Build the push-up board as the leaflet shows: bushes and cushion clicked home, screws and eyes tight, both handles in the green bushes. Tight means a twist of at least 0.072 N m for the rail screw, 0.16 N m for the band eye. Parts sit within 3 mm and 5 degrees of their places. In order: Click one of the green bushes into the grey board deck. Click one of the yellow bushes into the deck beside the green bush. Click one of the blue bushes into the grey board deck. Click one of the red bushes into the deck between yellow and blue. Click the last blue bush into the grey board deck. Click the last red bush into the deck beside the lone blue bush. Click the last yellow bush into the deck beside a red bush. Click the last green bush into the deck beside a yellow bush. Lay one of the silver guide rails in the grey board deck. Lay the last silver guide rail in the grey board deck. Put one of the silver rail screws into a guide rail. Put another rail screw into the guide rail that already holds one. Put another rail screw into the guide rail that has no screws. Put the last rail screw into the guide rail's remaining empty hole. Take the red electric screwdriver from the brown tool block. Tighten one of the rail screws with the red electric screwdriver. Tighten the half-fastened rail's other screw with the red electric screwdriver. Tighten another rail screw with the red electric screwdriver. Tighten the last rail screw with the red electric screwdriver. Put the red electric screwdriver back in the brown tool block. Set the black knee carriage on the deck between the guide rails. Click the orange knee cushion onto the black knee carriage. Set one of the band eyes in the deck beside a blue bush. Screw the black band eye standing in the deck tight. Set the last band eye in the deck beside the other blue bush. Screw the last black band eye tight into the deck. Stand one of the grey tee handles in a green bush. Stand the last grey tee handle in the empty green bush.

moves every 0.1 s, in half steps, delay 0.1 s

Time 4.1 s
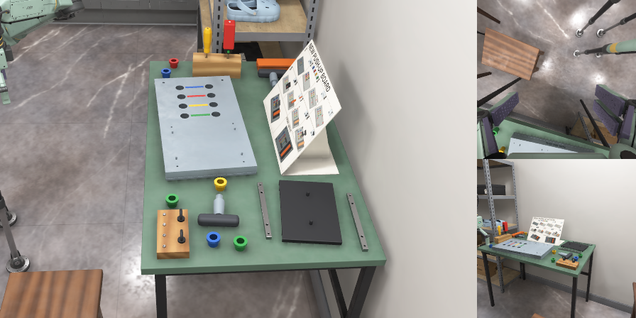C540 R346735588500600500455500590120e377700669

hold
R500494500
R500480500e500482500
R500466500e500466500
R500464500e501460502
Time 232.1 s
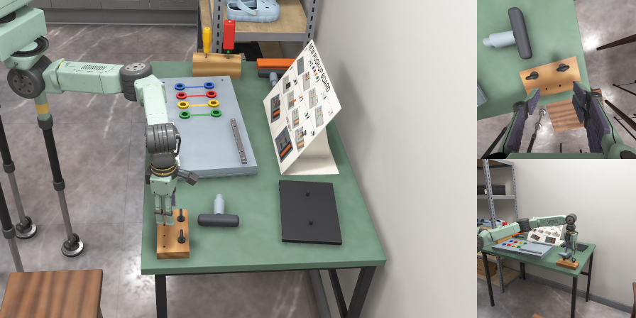C540 R470771509504600502479503402058e441726593

R495502473
R504500499499500498500
hold
hold
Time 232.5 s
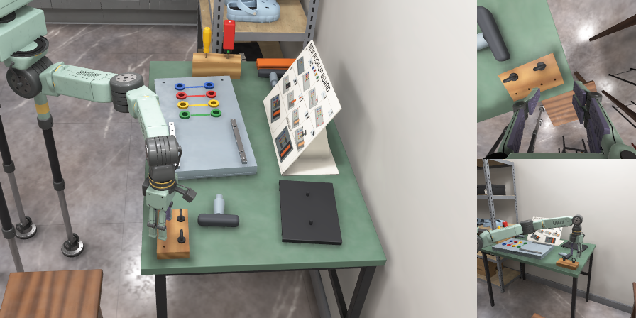C540 R468771500499600501472500404058e437727583

hold
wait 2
R501500502
hold
hold
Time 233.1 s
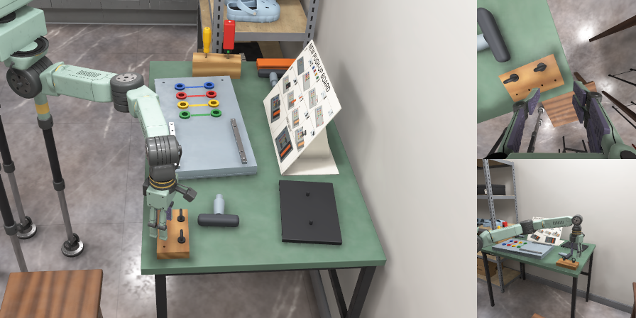C540 R468771500499600500472500404058e437726583

hold
B503501501
B510505506
B521511512
B532518519
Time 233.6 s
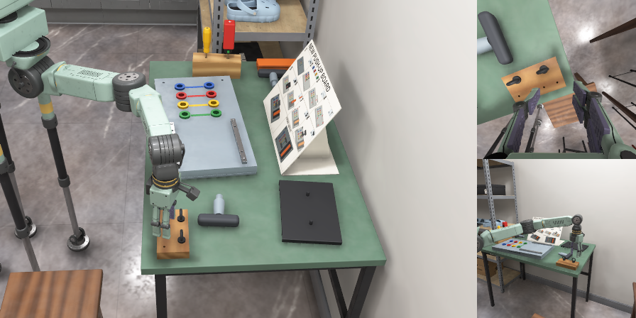C540 R472771502500600500473500404058e439726584

B542524524
B549528528
B556531532
B558533534
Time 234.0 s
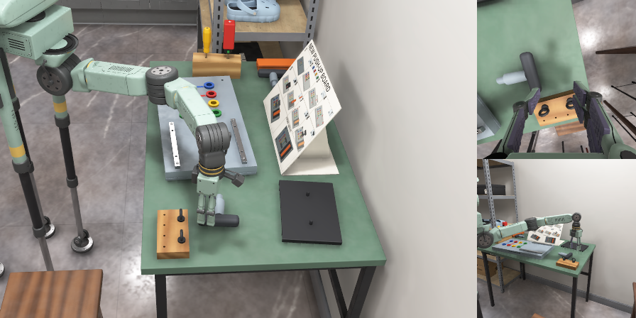C540 R502771516500600500480500402058e461726594

B560534535
B558533534
B556531533
B551529530
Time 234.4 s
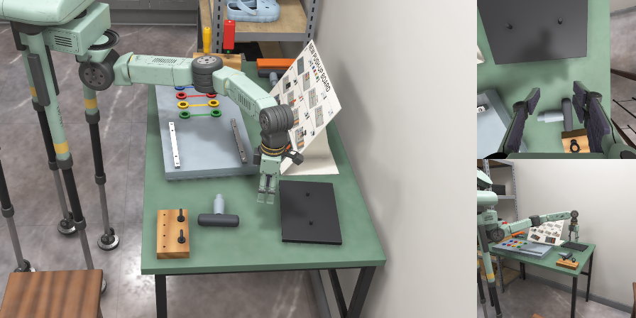C540 R542771539499600500490500401058e492727612

B542524525
B534519520
B523512513
B512507507
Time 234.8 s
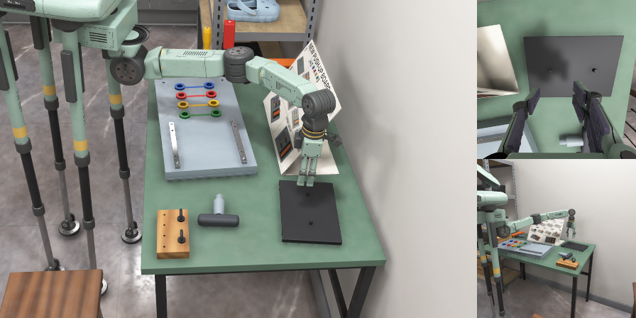C540 R568772557499600500497500400058e515727629

hold
hold
hold
hold
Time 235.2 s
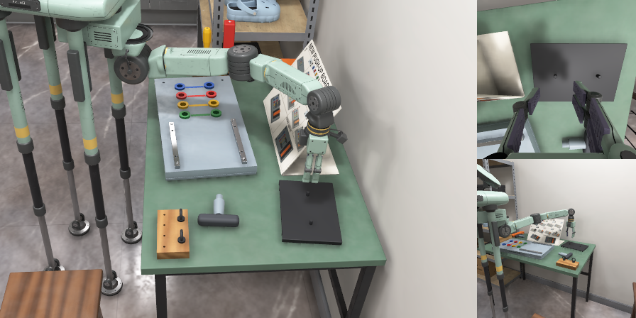C540 R570771559499600500497500400058e519727632

hold
hold
hold
R500506500
R501530502
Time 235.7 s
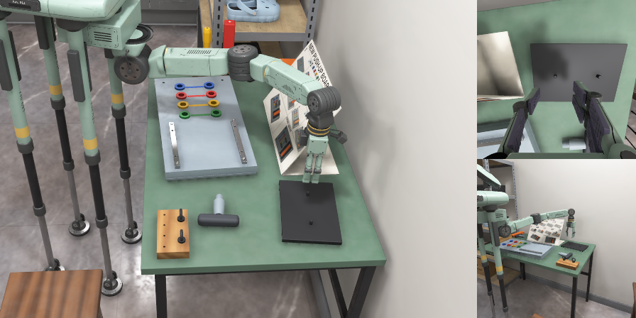C540 R570771559499600500497500400058e519726631

R503558503
R504568505
R503560503
R501534502499500498500
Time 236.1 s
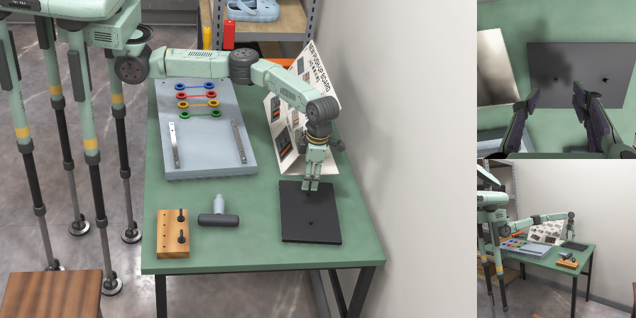C540 R570781560499600500497500400058e520731633

R500516500
hold
hold
hold
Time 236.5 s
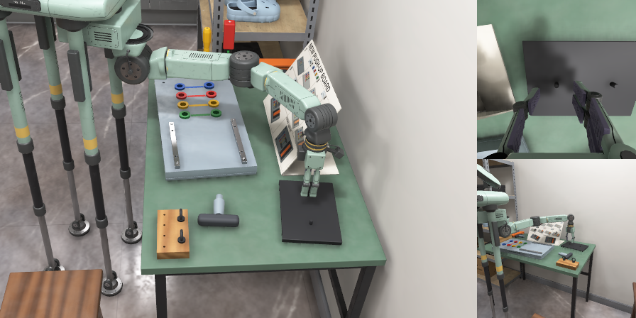C540 R571786560500600500497500400058e520734634

hold
hold
R499500498
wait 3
R497514500500500500472
R496528501
R498538501
R500536503
